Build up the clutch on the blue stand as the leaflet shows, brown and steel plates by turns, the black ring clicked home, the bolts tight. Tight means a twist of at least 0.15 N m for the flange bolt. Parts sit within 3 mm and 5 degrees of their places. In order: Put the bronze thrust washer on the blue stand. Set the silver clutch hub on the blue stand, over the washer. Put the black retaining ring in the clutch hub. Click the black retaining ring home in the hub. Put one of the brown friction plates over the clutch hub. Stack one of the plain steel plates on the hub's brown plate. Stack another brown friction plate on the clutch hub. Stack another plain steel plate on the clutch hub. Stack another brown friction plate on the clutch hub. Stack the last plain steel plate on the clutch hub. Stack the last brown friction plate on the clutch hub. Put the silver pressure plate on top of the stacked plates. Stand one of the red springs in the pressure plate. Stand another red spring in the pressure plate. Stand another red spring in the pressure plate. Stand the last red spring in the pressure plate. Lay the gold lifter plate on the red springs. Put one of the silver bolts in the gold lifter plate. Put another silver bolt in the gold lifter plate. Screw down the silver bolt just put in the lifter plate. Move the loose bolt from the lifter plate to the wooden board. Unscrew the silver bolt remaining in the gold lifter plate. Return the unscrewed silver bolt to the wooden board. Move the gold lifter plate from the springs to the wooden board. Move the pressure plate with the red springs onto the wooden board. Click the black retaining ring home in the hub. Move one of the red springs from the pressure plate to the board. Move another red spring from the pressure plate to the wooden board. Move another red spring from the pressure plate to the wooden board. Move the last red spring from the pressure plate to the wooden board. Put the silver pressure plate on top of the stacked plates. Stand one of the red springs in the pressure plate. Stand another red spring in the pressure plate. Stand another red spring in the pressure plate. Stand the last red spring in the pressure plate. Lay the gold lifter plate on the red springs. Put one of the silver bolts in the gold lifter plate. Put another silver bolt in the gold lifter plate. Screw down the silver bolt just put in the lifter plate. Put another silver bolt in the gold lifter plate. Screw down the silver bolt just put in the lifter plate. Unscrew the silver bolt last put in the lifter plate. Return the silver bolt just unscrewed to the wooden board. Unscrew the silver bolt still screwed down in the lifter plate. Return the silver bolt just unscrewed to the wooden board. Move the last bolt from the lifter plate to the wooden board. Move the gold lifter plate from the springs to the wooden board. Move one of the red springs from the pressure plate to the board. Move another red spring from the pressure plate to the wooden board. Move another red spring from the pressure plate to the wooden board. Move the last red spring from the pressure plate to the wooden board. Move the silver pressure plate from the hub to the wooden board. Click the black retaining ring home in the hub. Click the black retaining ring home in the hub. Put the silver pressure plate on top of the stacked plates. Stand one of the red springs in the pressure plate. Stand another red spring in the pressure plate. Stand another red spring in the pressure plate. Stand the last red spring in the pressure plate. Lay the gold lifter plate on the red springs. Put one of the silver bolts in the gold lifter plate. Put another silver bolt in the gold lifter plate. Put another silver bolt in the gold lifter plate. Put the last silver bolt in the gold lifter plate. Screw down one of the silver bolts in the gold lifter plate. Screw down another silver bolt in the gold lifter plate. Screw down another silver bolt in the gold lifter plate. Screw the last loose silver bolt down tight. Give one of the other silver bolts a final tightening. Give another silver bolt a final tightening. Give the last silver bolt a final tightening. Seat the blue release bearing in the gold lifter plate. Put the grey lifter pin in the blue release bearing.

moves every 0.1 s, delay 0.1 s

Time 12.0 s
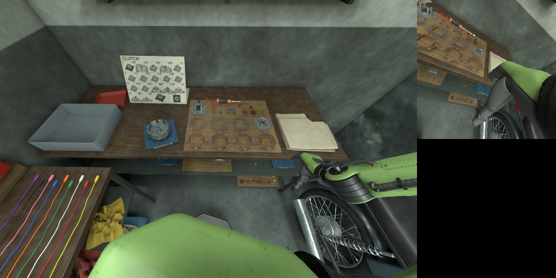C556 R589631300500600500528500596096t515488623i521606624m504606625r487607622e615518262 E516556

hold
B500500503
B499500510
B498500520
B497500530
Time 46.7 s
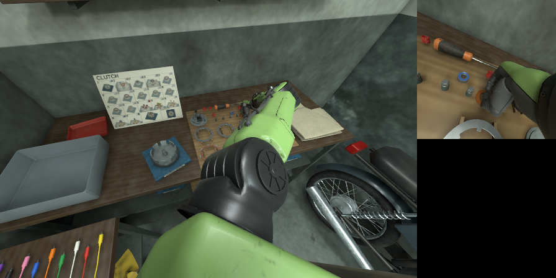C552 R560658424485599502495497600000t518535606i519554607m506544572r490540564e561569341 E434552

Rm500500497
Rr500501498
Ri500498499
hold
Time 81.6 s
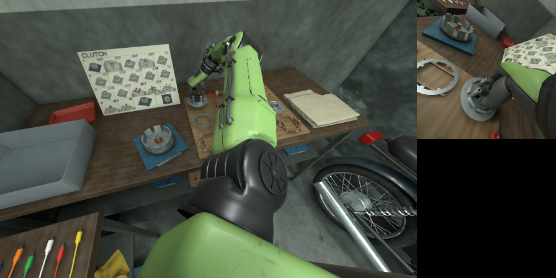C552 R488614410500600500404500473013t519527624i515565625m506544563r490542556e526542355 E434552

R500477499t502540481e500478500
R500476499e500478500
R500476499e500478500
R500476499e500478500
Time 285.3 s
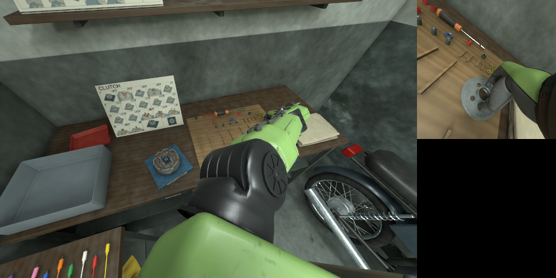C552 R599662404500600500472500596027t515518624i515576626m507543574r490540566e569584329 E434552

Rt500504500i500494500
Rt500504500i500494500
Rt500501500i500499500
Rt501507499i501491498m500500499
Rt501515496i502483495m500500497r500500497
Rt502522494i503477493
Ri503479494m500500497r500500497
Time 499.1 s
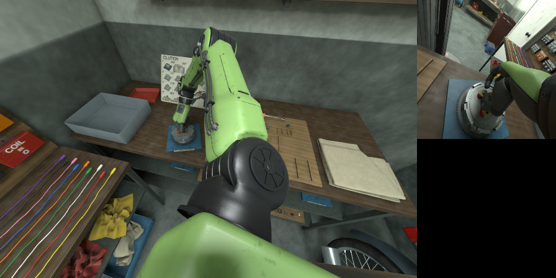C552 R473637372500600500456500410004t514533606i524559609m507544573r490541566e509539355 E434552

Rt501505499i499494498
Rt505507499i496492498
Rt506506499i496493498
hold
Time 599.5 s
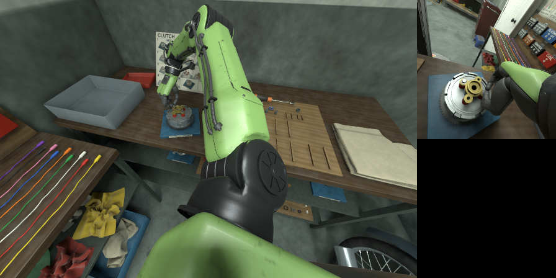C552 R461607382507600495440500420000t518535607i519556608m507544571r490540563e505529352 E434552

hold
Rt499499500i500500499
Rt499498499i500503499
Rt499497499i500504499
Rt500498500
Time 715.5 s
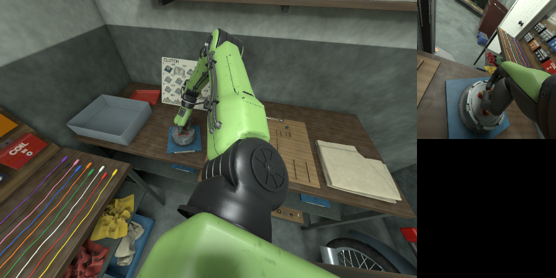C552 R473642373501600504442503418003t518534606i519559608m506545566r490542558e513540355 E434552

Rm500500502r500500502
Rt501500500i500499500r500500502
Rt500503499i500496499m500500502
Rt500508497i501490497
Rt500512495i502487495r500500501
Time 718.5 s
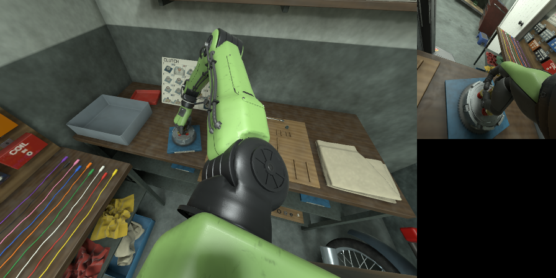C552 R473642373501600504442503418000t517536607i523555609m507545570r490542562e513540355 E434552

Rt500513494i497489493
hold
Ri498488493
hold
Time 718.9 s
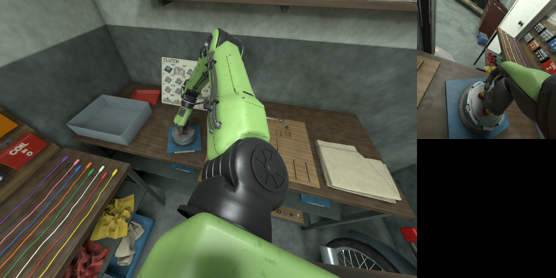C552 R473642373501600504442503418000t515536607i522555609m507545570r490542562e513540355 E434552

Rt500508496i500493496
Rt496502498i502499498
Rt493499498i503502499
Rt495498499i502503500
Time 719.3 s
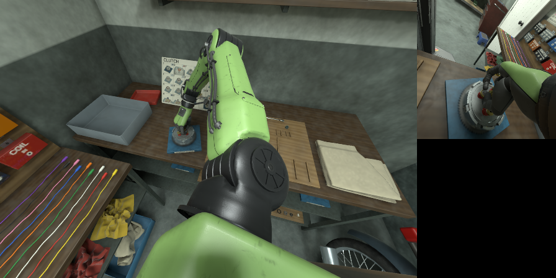C552 R473642373501600504442503418000t513537607i525554608m507545570r490542562e513540355 E434552

Rt501497500i499505501
Rt506497500i495504500
Rt508497500i493503500
Rt499500500i501500500
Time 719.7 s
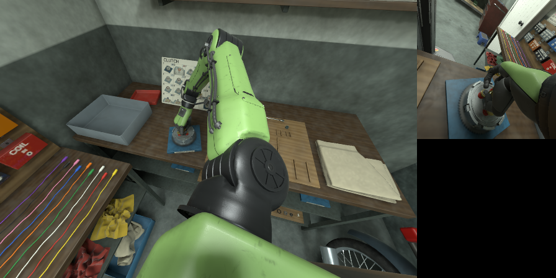C552 R473642373501600504442503418003t514534606i523559608m507545570r490542562e513540355 E434552

Rt499500500i500501500m500499502r500499502
Rt501499501i497502500m500499504r500498504
Rt504498500m500499504
Rt504497500i497503499
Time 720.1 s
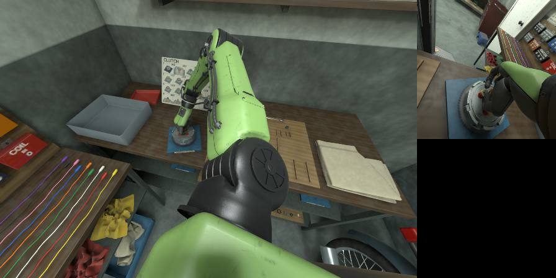C552 R473642373501600504442503418004t515533606i521561608m506544573r490540565e513540355 E434552

R500501500501501500500t501498500i498502499
hold
hold
hold
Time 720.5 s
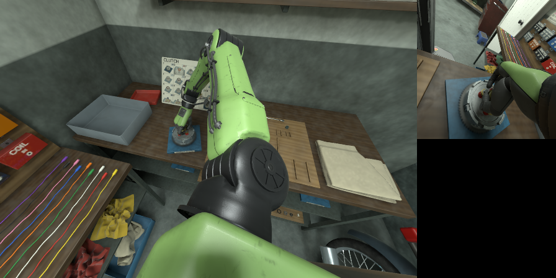C552 R473642373501600504442504419007t517531606i518563607m507543574r490540566e513540355 E434552

Rt500505500i500496500
hold
Ri500496500
Ri500495500
Rt500496500
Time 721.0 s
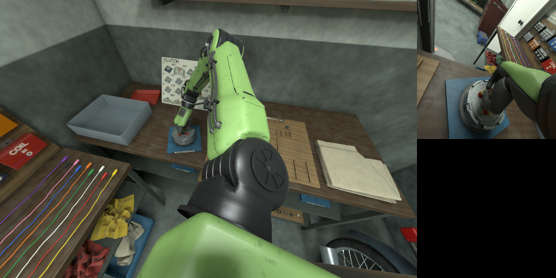C552 R473642373501600504442504419001t517535606i518559608m507543574r490540566e513540355 E434552

Ri500495500
Rt500500499i500499499
Rt501504498i501497498m500500498r500500498
Rm500500497r500500497
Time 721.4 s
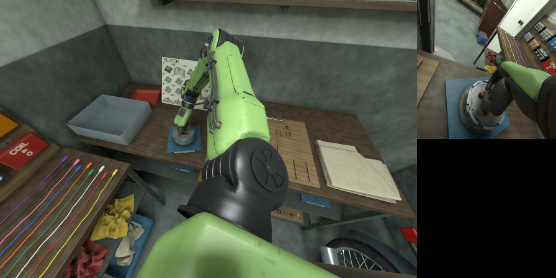C552 R473642373501600504442504419001t517533606i519556608m507543574r490540566e514540355 E434552

Rt501503499m500500497r500500497
Rt500504499i500496498m500500497r500500497
Rt500505499i500495498m500500497
Rt501505498i501494497m500500497r500501497
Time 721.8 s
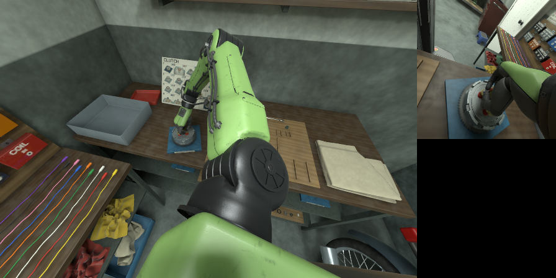C552 R473642373501600504442504419000t518535606i519556607m507543570r490540562e513540355 E434552

Rt501506497m500500497
Rt501507497i502493496r500501498
Ri502492496m500501498r500501498
Rt500508496m500501498r500501498
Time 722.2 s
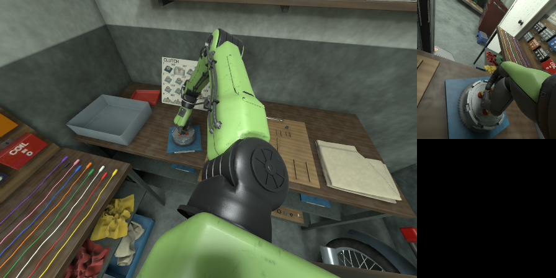C552 R473642373501600504442504419000t518535606i519556608m507544567r490541560e513540355 E434552

Rt500509496i501491495m500501498r500501498
hold
Rt500509495m500500498r500501498
hold
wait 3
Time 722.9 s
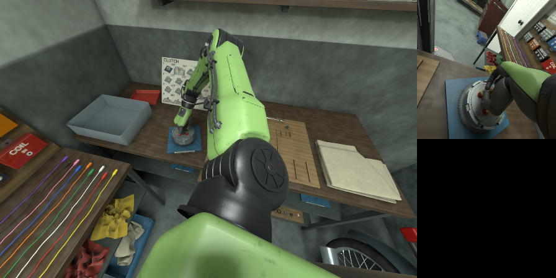C552 R473642373501600504442504419000t518535606i520556608m507545563r490543556e513540355 E434552

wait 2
Rt501505497i501496497m500500501r500500501
Rt500498500i500504500m500500502r500499502
Rt500497500i500505500m500500503r500499503
Rt501497500m500500503
Ri499502500r500500502
Rt502499500i498500500m500500502
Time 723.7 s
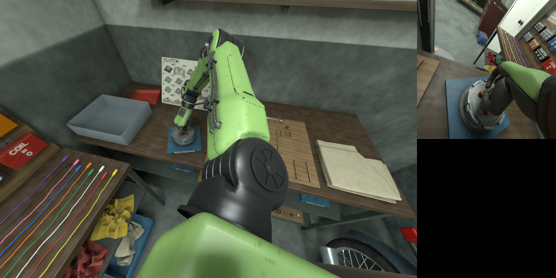C552 R473642373501600504442504419005t519533606i520561608m507544567r490542559e513540355 E434552

Rt501500500i498499500r500500502
Rt501504499i500495499m500500502
Rt500509497i501490497
Rt500513495i502487495
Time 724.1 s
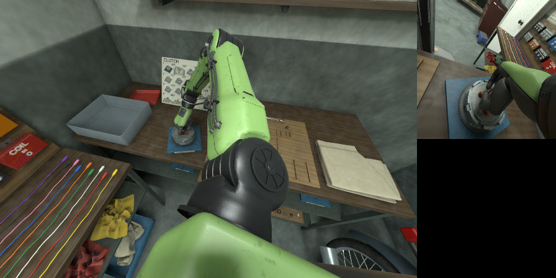C552 R473642373501600504442504419002t520534605i519558607m507544569r490542561e513540355 E434552

Rt498511496i502489495
Ri502489494m500500501r500500501
Rt498511495
Rt498512494i502488494
hold
Rt498513494
hold
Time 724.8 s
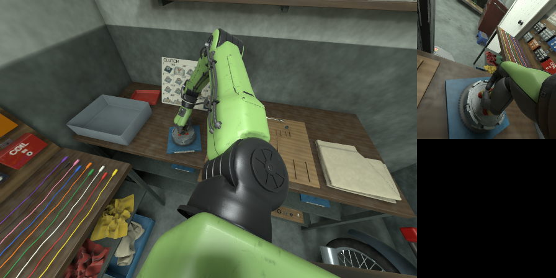C552 R473642373500600504442504419000t518536607i518557609m507544570r490542562e513540355 E434552

hold
Ri503488494
Rt495501499i508498499
Rt493499499i507500499
Rt494498499i502504500
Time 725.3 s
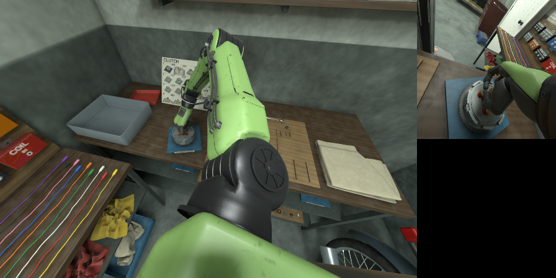C552 R473642373500600504442504419000t515537607i526554608m507544570r490542562e513540355 E434552

Rt499497499i500505500
Rt505497500i496505500
Rt509497500i492504500
Rt509498500i491502500
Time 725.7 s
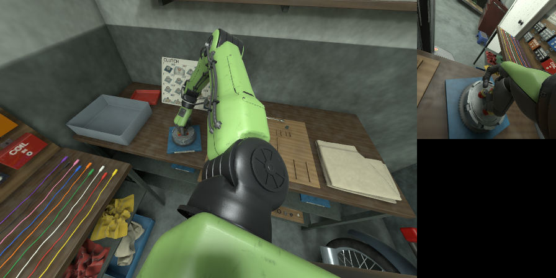C552 R473642373501600504442504419002t511534606i526559608m507544570r490542562e513540355 E434552

Rt506501499i495497499
Rt502507498i499491498
Rt501512496i502487496
Rt498511496i502488495
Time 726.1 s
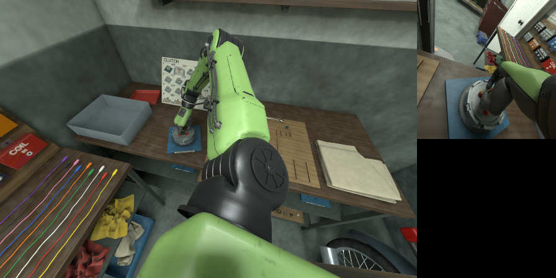C552 R473642373501600504442504419001t520535605i519558607m507544570r490542562e513540355 E434552

hold
Rt498512495
Rt498512494
Ri502488494
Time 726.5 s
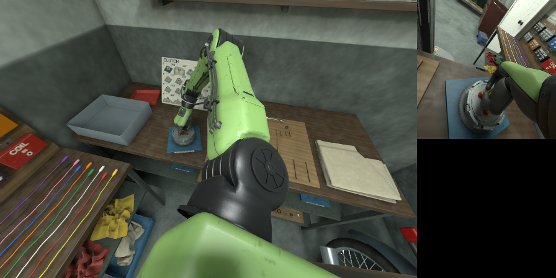C552 R473642373500600504442504419000t519535607i518557608m507544570r490542562e513540355 E434552

Rt499513494
hold
Rt500514494
Ri503489495
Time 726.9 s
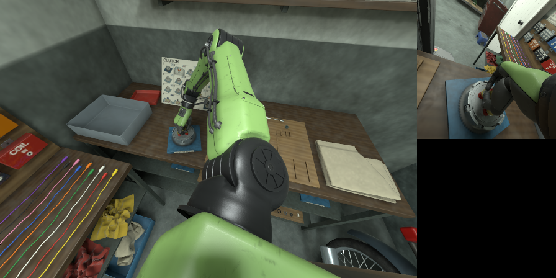C552 R473642373500600504442504419000t516536607i519556608m507544570r490542562e513540356 E434552

Rt502512495i504492497
Rt499507496i502494497
Rt495500498i500501499
Rt494498499i502503500
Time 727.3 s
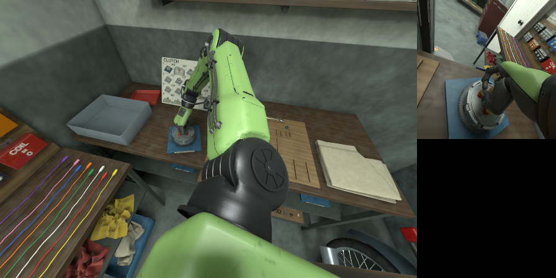C552 R473642373500600504442504419000t515537607i526554608m507544570r490542562e513540355 E434552

Rt497498499i502504500
Rt502497500i499505501
Rt506497500i495504500
Rt507497500i493503500
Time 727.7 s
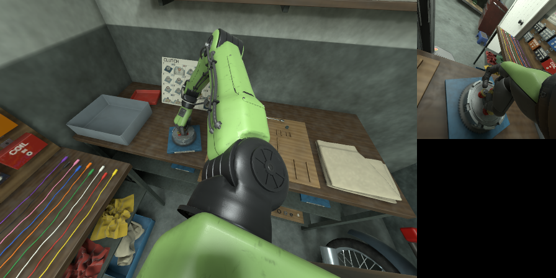C552 R473642373501600504442504419001t511535606i527558608m507544570r490542562e514540355 E434552

Rt499500500i501500500
Rt500499500i499501500m500499503r500499502
Rt501498501i495502500m499499504r500498504
hold
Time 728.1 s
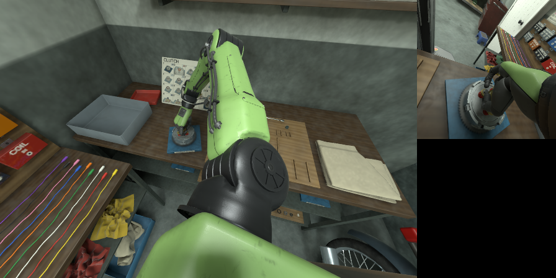C552 R473642373501600504442504419004t514534606i524561608m507544570r490542562e513540355 E434552

Ri496501500
Rm500500501
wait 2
Rt500505500i500495500
hold
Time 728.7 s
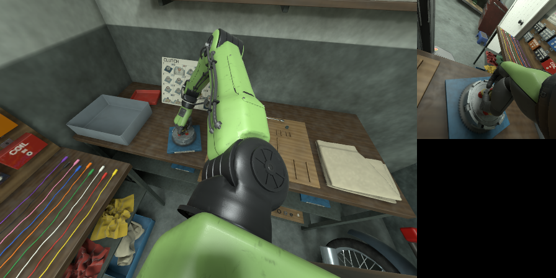C552 R473642373501600504442504419006t517531607i518563608m506543574r490540566e513540355 E434552

Ri500494500
Rt500501500i501494500
Rt500497499i500499499
Rt501500498i501498498m500500499r500500499
Rt501502497i501497497m500500497r500500497
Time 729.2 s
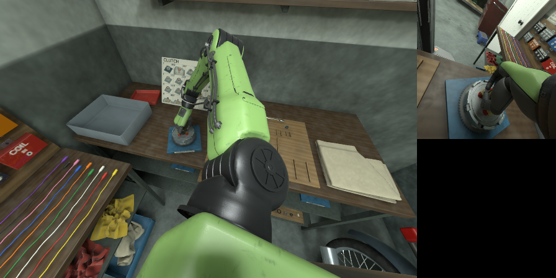C552 R473642373501600504442504419001t517534607i518557609m506543574r490540566e513540355 E434552

Rt501502499
Rt500502499i500496498m500500497r500500497
Rt500503499i500495498m500500497r500500497
Rm500500497
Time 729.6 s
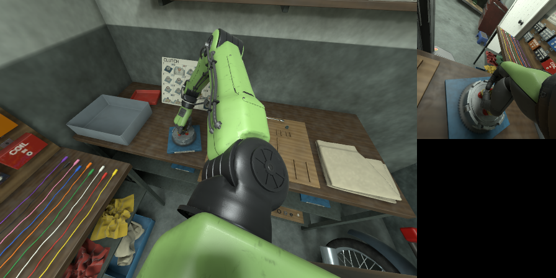C552 R473642373501600504442504419000t518535605i519557607m506543571r490540563e513540355 E434552

Rt500504499i501495498m500500497r500500497
Rm500500497r500501497
Rt500505498m500500497
Rm500500497r500501498
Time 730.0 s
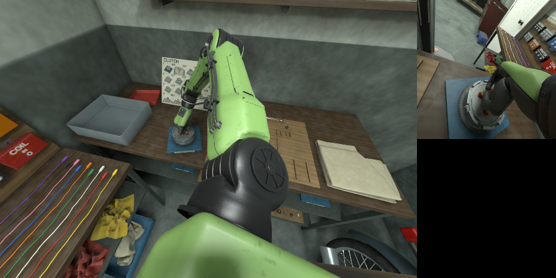C552 R473642373501600504442504419000t518535606i519556608m506543567r490541559e513540355 E434552

Ri501494497m500500497r500501498
Rm500501498
hold
Rm500501499r500501499
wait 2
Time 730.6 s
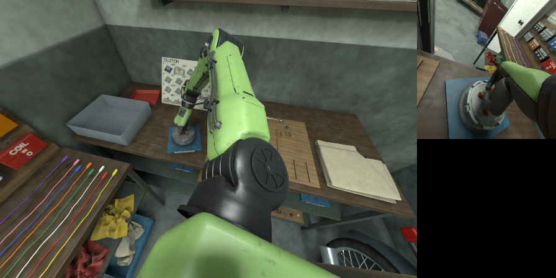C552 R473642373501600504442504419001t518535606i519556608m506545563r490543556e513540355 E434552

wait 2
Ri501496498m500500501r500500501
Rt500499500i500503500m500500502r500499502
Rt500498500i500505500m500500503
Rr500499502
Rt501498500m500500502r500500502
Ri499501500m500500502r500500502
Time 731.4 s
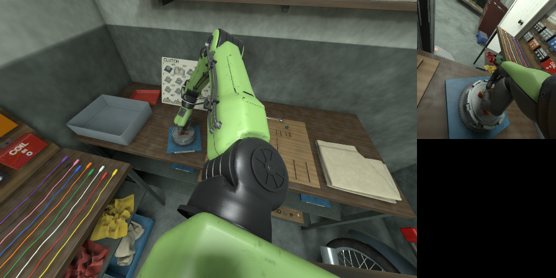C552 R473642373501600504442504419004t518534606i519560608m506545565r490542558e513540355 E434552

Rr500500502
Rt501502499i500497499m500500502
Rt500505499i501493499
Rt500508498i501490498r500500501
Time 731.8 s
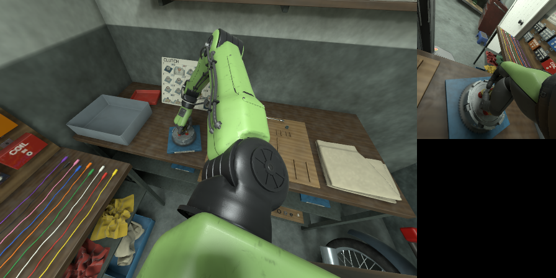C552 R473642373501600504442504419004t519534605i518560607m506544568r490542560e513540355 E434552

Rt499507498i502491497m500500501
hold
Rt498507497
hold
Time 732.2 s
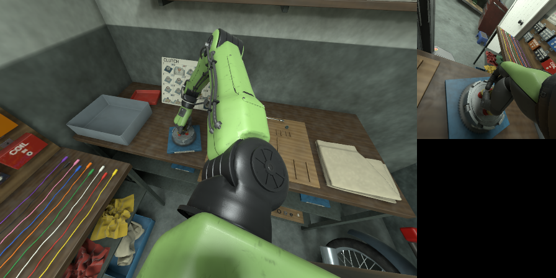C552 R473642373501600504442504419000t518535606i519557608m506544569r490542561e513540355 E434552

Rt498508497i502492497
Rt498508497r500500501
Rt498509497m500500501
Ri500492497
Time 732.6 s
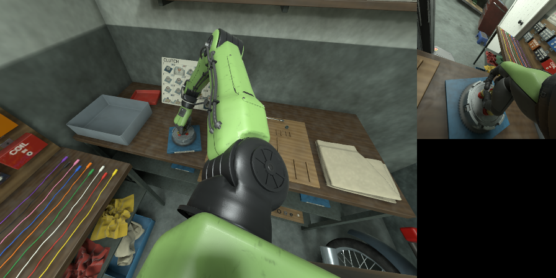C552 R473642373501600504442504419000t515536606i522555608m506544569r490542562e513540355 E434552

Rt499509497
Rt496501499i502498499
Rt495499499i503501499
Rt495498499i504503500
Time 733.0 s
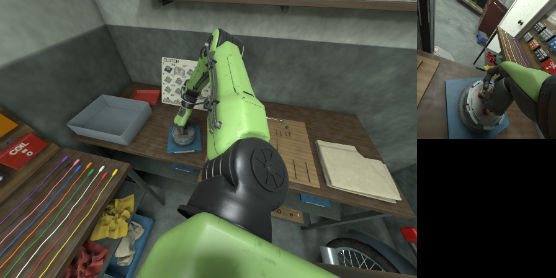C552 R473642373501600504442504419000t511537606i525554608m506544570r490542562e513540355 E434552

Rt498497500i502504500
Rt502497500i497505500
Rt507496500i493504500
Rt509497500i491503500
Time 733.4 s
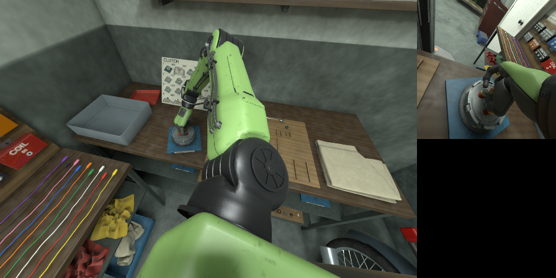C552 R473642373500600504442504419002t510535606i525559608m506544570r490542562e513540355 E434552

Rt507499500i494500500
Rt504503499i498495499
Rt501507498i501491498
Rt500509497i501490497
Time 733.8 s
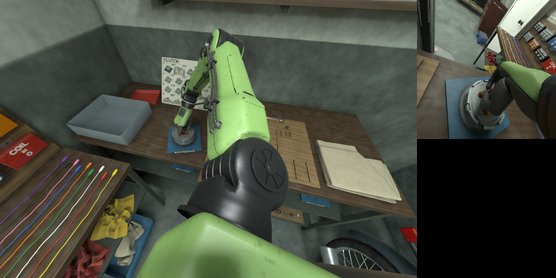C552 R473642373501600504442504419002t519534605i519558607m506544570r490542562e513540355 E434552

Rt498507498
Ri501493497
Rt498507497i502493496
hold
Rt498508496i503492496
Rt497508497
